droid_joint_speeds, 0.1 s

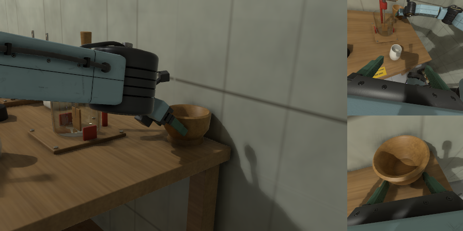R joints 72 51 -85 67 -147 61 81, 633 -528 53, 52 -55 -65, -72 -69 0, 89. L joints 58 38 -37 119 -88 78 -4, 405 58 258, 13 -78 -61, -97 -24 10, 110. Torso joints 274. Camera -231 -554 354, 95 2 -30, 4 -100 5

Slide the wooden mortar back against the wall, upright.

[0.02, 0.26, 0.05, 0.74, 0.00, 0.42, 0.23, 0.09, 0.00, 0.00, 0.00, 0.00, 0.00, 0.00, -0.01, 0.00, 0.000]
